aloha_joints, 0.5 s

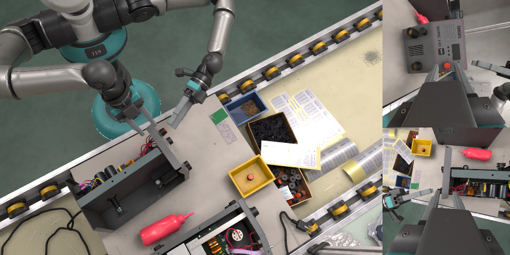R joints 126 17 -98 95 -71 71 -114, 418 73 343, 32 25 -91, 24 -95 -18, 32. L joints -15 80 6 126 140 -22 20, 400 153 254, 57 -80 -19, 4 -21 98, 40. Torso joints 140. Camera 748 79 1179, -32 12 -94, 36 93 0
[-0.270, 1.391, 0.109, 2.208, 2.440, -0.384, 0.343, 0.50, 2.204, 0.298, -1.715, 1.656, -1.235, 1.247, -1.997, 0.40, 0.140]

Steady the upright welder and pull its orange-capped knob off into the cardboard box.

[0.023, 1.372, -0.187, 2.212, 2.331, -0.349, 0.448, 0.50, 2.151, 0.266, -1.772, 1.660, -1.296, 1.161, -1.981, 0.39, 0.140]
